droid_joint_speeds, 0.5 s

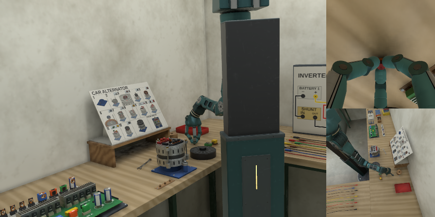R joints -17 6 88 28 -64 133, 435 157 23, 0 0 -100, -53 -85 0, 7, tips 0 -11 152, 10 6 152, -11 7 152. Torso joints 823. Base. Camera -1363 409 552, 98 -5 -18, -6 -100 -6

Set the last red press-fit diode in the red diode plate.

[0.00, 0.00, 0.16, -0.03, -0.14, 0.08, 1.00, 0.000, 0.000, 0.000, 0.000, 0.000, 0.000, 0.000, 0.000, 0.000, 0.000, 0.000, 0.000, 0.000]
